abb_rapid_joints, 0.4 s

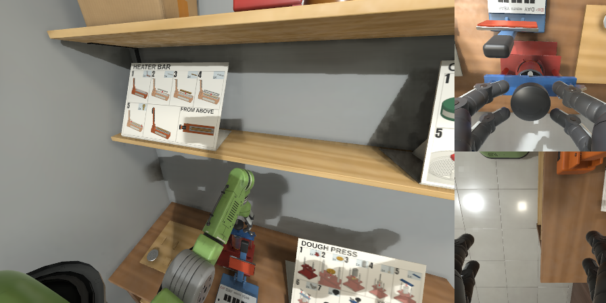R joints 70 -19 86 47 118 150 46, 219 -582 233, 0 0 -100, 100 3 0, 126, tips 18 -74 147, 18 74 147, -18 74 147, -18 -74 147. L joints -10 -1 81 33 118 151 39, 538 116 265, 0 0 -100, -2 100 0, 49, tips 19 33 147, 18 -32 146, -18 -32 146, -18 33 146. Torso joints 763. Base. Camera 119 27 876, 82 28 -49, 32 -95 0
T_ROB_R: MoveAbsJ [70.3,-19.0,85.5,47.1,117.9,150.4,45.7], vmax, fine, tool0;
T_ROB_R: g_MoveTo 126.1;
T_ROB_R: Set_thumb [18.4,-73.8,146.7];
T_ROB_R: Set_index [18.4,73.7,146.7];
T_ROB_R: Set_middle [-18.4,73.7,146.7];
T_ROB_R: Set_ring [-18.4,-73.7,146.7];
T_ROB_L: MoveAbsJ [-10.0,-0.6,80.9,33.4,117.6,150.8,38.6], vmax, fine, tool0;
T_ROB_L: g_MoveTo 49.4;
T_ROB_L: Set_thumb [18.8,33.0,146.6];
T_ROB_L: Set_index [18.4,-32.4,146.2];
T_ROB_L: Set_middle [-18.4,-32.5,146.1];
T_ROB_L: Set_ring [-18.4,33.2,146.3];
Set_torso [762.8];
Set_base [0.0,0.0,0.0];

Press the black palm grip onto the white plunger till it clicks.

T_ROB_R: Set_index [18.4,73.6,146.7];
T_ROB_R: Set_middle [-18.4,73.6,146.7];
T_ROB_L: MoveAbsJ [-9.4,0.1,84.4,30.2,115.5,153.2,35.9], vmax, fine, tool0;
T_ROB_L: g_MoveTo 50.2;
T_ROB_L: Set_thumb [18.9,32.7,146.3];
T_ROB_L: Set_index [18.4,-34.1,146.1];
T_ROB_L: Set_middle [-18.4,-33.1,147.1];
T_ROB_L: Set_ring [-18.4,32.9,146.5];
Set_base [0.1,0.0,0.0];
